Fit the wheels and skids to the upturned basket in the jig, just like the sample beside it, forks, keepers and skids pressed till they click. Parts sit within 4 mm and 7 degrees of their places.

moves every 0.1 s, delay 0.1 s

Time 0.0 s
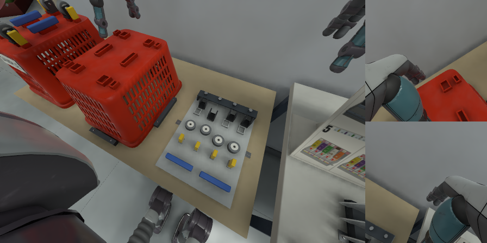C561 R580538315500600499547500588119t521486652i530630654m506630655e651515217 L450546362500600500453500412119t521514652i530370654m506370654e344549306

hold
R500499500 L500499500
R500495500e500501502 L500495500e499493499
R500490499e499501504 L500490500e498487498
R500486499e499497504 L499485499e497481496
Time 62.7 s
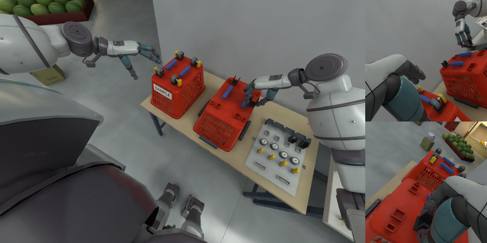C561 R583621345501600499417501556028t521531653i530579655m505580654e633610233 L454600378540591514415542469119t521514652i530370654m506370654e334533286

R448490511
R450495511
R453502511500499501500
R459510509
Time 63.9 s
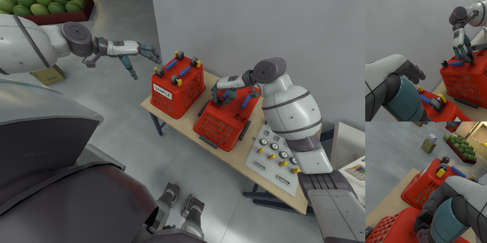C561 R548630353500600499417500556028t521531653i530579655m505580654e617618249 L454600378540591514415542469119t521514652i530370654m506370654e334533286

R500500500
R500501500
R500503500502502500500
R500505500504504499500
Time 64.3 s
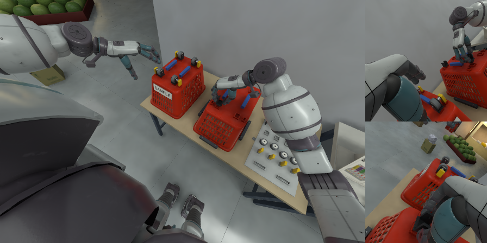C561 R549630353500600500417500556028t521531653i530579655m505580654e617618249 L454600378540591514415542469119t521514652i530370654m506370654e334533286

R499506500504504498500
R499505500504504499500
R499505500
R500506499
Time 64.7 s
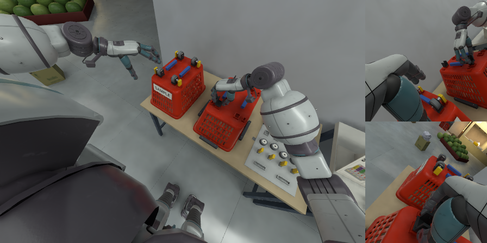C561 R548632353502600505420498561028t521531653i530579655m505580654e617621245 L454600378540591514415542469119t521514652i530370654m506370654e334533286

R501507500
R501509500
R500509500
R500509500
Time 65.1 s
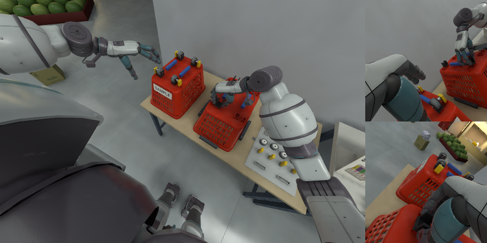C561 R548635353502600506421498561028t521531653i530579655m505580654e617622243 L454600378540591514415542469119t521514652i530370654m506370654e334533286

R500509500
R500512500
R500513500
hold
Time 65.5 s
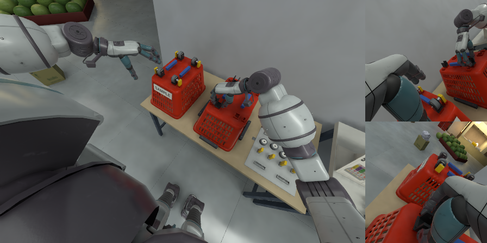C561 R549637354502600506421497561027t521531653i530579655m505580654e617623244 L454600378540591514415542469119t521514652i530370654m506370654e334533287

R500507500
R500502500
R500499500
R500497500
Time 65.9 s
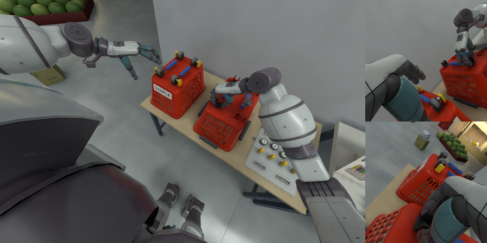C561 R548636353502600506421498561028t521531653i530579655m505580654e617622243 L454600378540591514415542468119t521514652i530370654m506370654e334533287

R500497500
hold
hold
hold
R500500500t502526493i499483494m501492497
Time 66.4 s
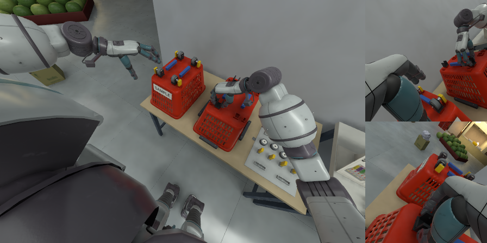C561 R548636353502600506420498561028t521531653i530579655m505580654e617622243 L454600378540591514415542469119t521514652i530370654m506370654e334533286

R500503500t501509498i500494498m500497499
Rt500499500i500501500m499500500
Rm500501500
R500501500m500501500
R500500500t500499500i500501500m500501500
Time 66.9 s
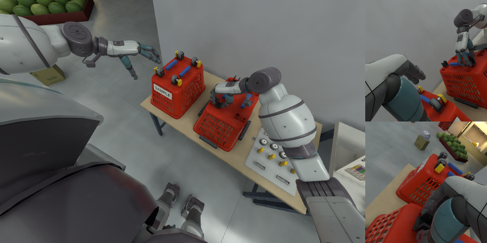C561 R548636353502600506420498561031t521529653i530581655m505582654e617622243 L454600378540591514415542469119t521514652i530370654m506370654e334533287

Rt500498500i500503500m500503500
R500500499t500494500i500509500m500507500
Rt500492500i500511500m500509500
R500500500t500495500
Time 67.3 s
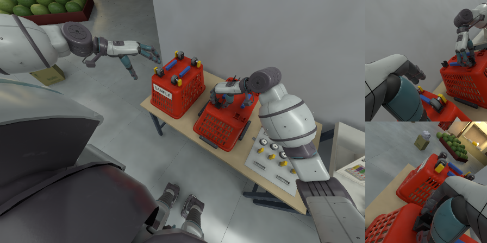C561 R548636353502600506420498561038t521527653i530585655m505585654e617622243 L454600378540591514415542469119t521514652i530370654m506370654e334533286

Rt500499500m501504500
R500499500
R500495500t500501500
R500490500
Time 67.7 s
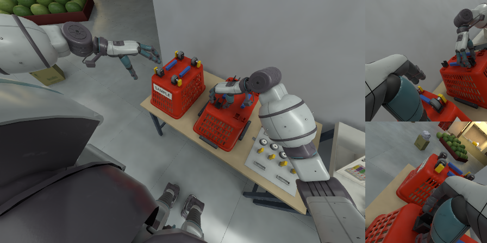C561 R548636353502600506420498561050t521522653i530593655m506593654e617622243 L454600378540591514415542469119t521514652i530370654m506370654e334533286

R500484500
R500481500
R500480500
R500482500
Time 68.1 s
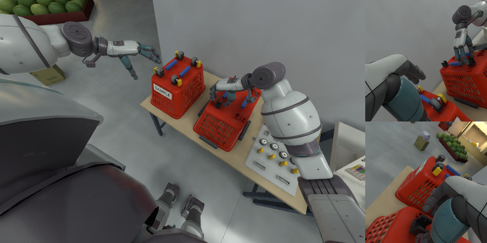C561 R548631353502600506420498561050t521523653i530593655m506593654e618620245 L454600378540591514415542469119t521514652i530370654m506370654e334533286

R500485500
R500489500
R500494500
hold
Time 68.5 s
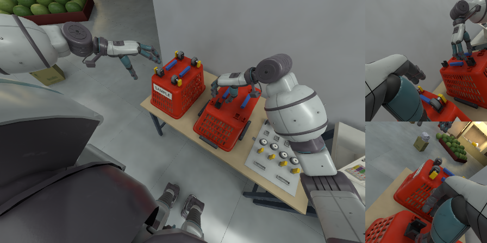C561 R548624353502600506420498561050t521523653i530593655m506593654e619618248 L454600378540591514415542469119t521514652i530370654m506370654e334533286

hold
hold
R507497499t500504500i499495499m500497500
R514494497t500507500i499492499m500493500
R523491495t500510500i500489500m500490500
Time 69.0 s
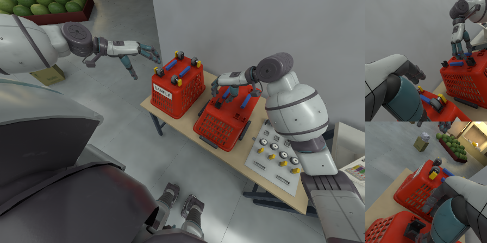C561 R548623353502600506420498561049t521523653i530593655m506593654e619617248 L454600378540591514415542469119t521514652i530370654m506370654e334533286

R530492493t500511500i500489500m500490500
R539492491499500500500t500510500i500489500m500490500
R546493490t500509500i500495500m500495500
R551496489499499500500t500503500i500497500m500495500
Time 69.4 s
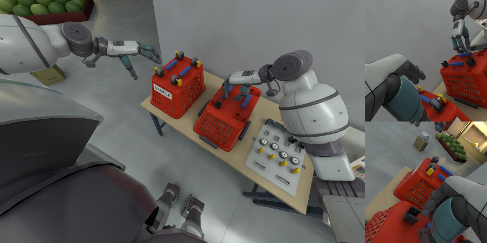C561 R561619350502600505421498561022t521536653i530578655m506580654e625614243 L454600378540591514415542469119t521514652i530370654m506370654e334533286

R554501488499499500500i500499500m499500500
R555505488498500500500t501504498i500495499m500497499
R555508488498500501500t500501500i500499500m500499500
R554511488t500502500i500499500m500499500
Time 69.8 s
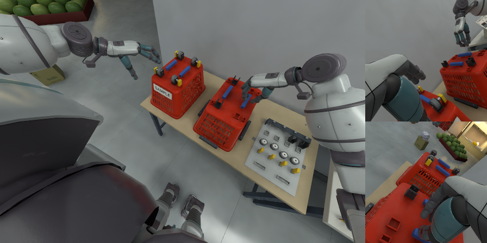C561 R584619345501600504420499560014t521541653i530574654m506576654e634609232 L454600378540591514415542469119t521514652i530370654m506370654e334533286

R554515488499500500500t501508498i500496498m500498499
R553517489498500500500t500499500i500501500m500499500
R552519489t499498501
R551521489499499500500
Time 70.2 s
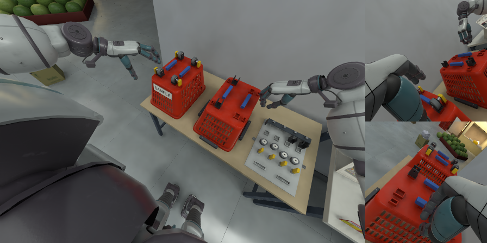C561 R606625340500600503420498560006t522546652i530571653m506574654e639606221 L454600378540591514415542469119t521514652i530370654m506370654e334533286

R550523489499499500500
R549525490498500500500
R549527490498500499500
R548529490
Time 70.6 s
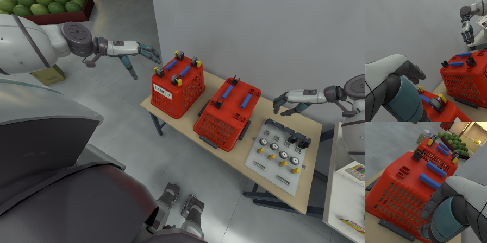C561 R628634336499600501420499559012t521542653i530574654m506574654e641604215 L454600378540591514415542469119t521514652i530370654m506370654e334533286

R547530490499500500500
R546532491498500500500
R545532491
R543534492499499499500
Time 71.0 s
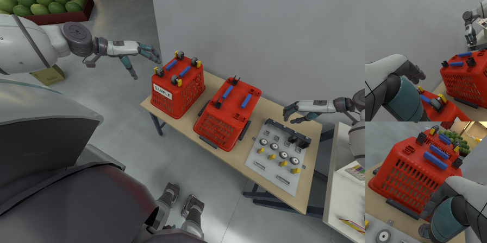C561 R648647331498600499419499559012t521542653i530574654m506574654e642604214 L454600378540591514415542469119t521514652i530370654m506370654e334533286

R541536492499499499500
R539538493
R537538493499500499500
R532535494499500499500
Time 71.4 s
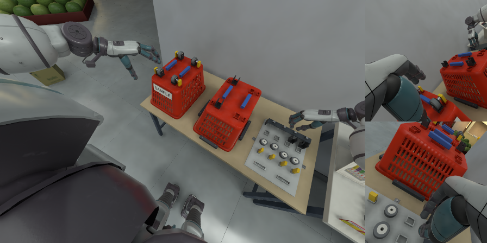C561 R666662328498600498419500558012t521542653i530574654m506574654e641604219 L454600378540591514415542469119t521514652i530370654m506370654e334533286

R526532495499500499500
R521528496
R517523498
R512518498
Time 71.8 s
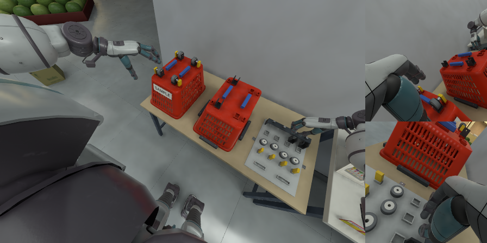C561 R677676325497600497419500558012t521542653i530574654m506574654e639604227 L454600378540591514415542468119t521514652i530370654m506370654e334533286

R508514499
R505508499499500499500
R502503500
hold
